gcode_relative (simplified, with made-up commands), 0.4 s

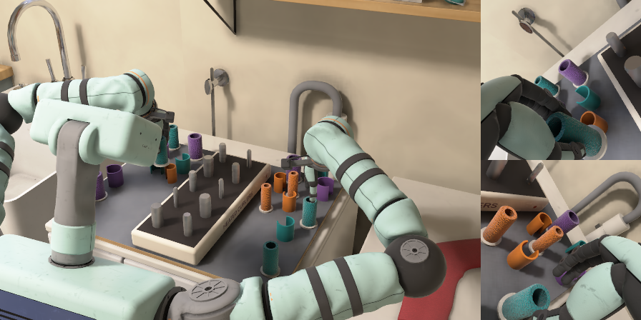R 582 -269 953, 1 0 -100, 94 34 1, 41, tips 13 12 104, 18 66 105, 4 66 105. L 581 92 997, 1 0 -100, -98 -18 -1, 25, tips 13 -20 104, 18 -57 105, 4 -58 105. Base. Camera -369 -474 1591, 81 31 -50, 36 -93 -1

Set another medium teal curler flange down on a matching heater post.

T1 G91 G1 X0.1 Y-0.5 Z-0.2 A0.0 B0.0 C0.0 S41.0
T2 G91 G1 X-12.5 Y-72.2 Z16.8 A0.3 B-0.2 C-7.8 S9.4
T2 M100 (thumb) 0.9 -3.1 -1.0
T2 M100 (index) 0.0 1.2 -0.1
T2 M100 (middle) -0.3 -0.3 0.2
